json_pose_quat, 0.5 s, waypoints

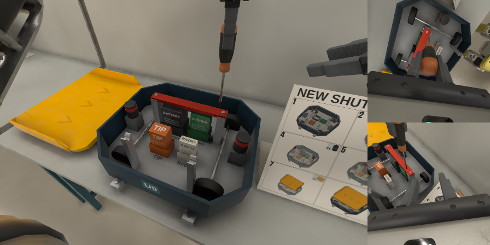R 454 -105 360, 62 55 -55, 77 -56 31, 42. L 503 69 357, -5 -6 -100, -98 -17 6, 28. Base. Head 20 45. Camera 116 27 486, 67 24 -71, 34 -94 0
{"right": {"position": [0.454, -0.105, 0.360], "rotation": [0.080, -0.750, -0.463, -0.466], "gripper": 0.042}, "left": {"position": [0.503, 0.069, 0.357], "rotation": [0.040, 0.765, -0.643, 0.000], "gripper": 0.028}, "base": [0.000, 0.000, 0.000], "head": [0.349, 0.784]}

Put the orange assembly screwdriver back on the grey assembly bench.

{"right": {"position": [0.455, 0.013, 0.362], "rotation": [0.080, -0.749, -0.463, -0.467]}, "left": {"position": [0.501, 0.136, 0.358], "rotation": [0.160, 0.912, -0.376, 0.023], "gripper": 0.019}}
